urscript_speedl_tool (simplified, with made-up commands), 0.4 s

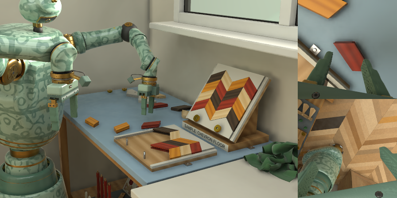R -256 412 1155, 0 100 0, -28 0 -96, 110. L -6 556 1667, -6 99 -14, 48 15 86, 52. Base. Camera 628, 0 29 96, 100 0 0

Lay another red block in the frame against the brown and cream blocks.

right: speedl(in_tool([0.000, 0.000, 0.000, 0.00, 0.00, 0.00]), a=5)
right: rq_move(0)
left: speedl(in_tool([0.066, 0.177, -0.022, -0.08, 0.16, 1.28]), a=5)
left: rq_move(135)
set_base([0.000, 0.000, 0.000])
